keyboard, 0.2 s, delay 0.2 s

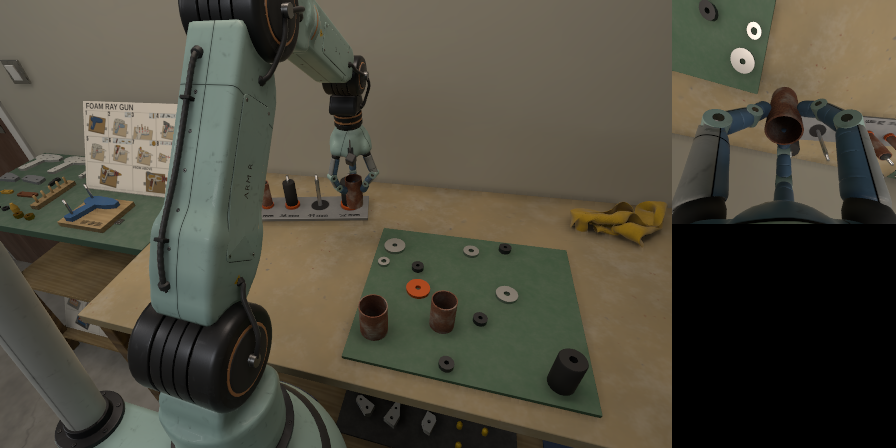R -2 484 756, 1 100 0, -86 1 50, 34, tips 0 -25 146, 22 13 146, -21 12 146. Base. Camera 664, -6 62 78, 100 9 0

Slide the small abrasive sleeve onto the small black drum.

> a34 r3 w32 x15 thumb 0 -2 1 index 3 1 2 middle -3 2 1
